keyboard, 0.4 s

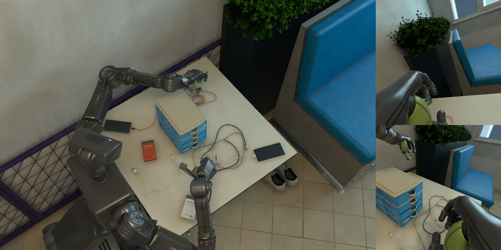R 9 1555 700, -32 86 39, 66 -9 74, 11, tips 18 28 107, 18 66 108, 6 43 74, -10 40 66, -21 39 60. L 41 1519 1107, 46 89 6, -49 31 -81, 20, tips 17 -22 107, 17 -70 108, 6 -43 74, -10 -40 66, -22 -39 60. Base. Camera 1812, -2 86 50, 100 2 0

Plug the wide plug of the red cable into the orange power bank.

L> a23 f12 w77 k5 q8 l4 x2 thumb 0 -1 -1 index 0 2 1
